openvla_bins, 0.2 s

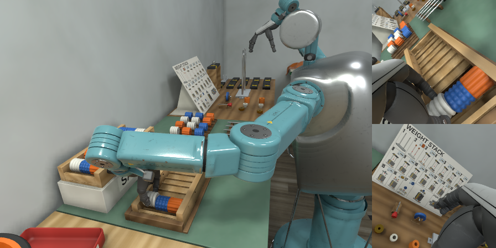R 379 -369 1195, 7 93 37, -80 -18 58, 96, tips 15 -12 123, 21 106 124, 4 106 125. L -91 187 623, 6 92 38, -34 38 -86, 16, tips 15 -27 124, 15 -71 125, 7 -45 63. Base. Camera 447, -7 -93 -37

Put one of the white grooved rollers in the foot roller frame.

128 128 128 128 128 128 255 128 128 128 128 128 128 128 128 128 127 133 130 127 128 127 3 128 128 128 128 128 128 128 128 128 128 128 128
